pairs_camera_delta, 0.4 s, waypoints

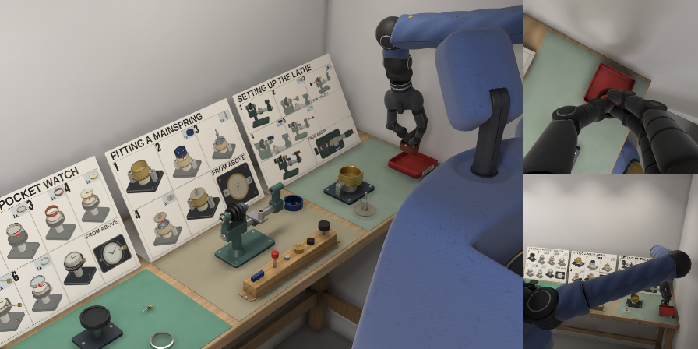R 435 -113 2392, 24 75 62, 91 5 -41, 0, tips 0 -6 175, 15 3 176, -15 10 179. Base. Camera 1269, 0 -85 -52

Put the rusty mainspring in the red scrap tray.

position x=+7 y=+20 z=+18 rotation rx=+0.4 ry=+2.1 rz=+1.3 thumb thumb_x=+0 thumb_y=+20 thumb_z=-12 index index_x=+0 index_y=-13 index_z=-7 middle middle_x=+0 middle_y=-20 middle_z=-10 | base forward=+0 left=+0 turn_left=+0.0
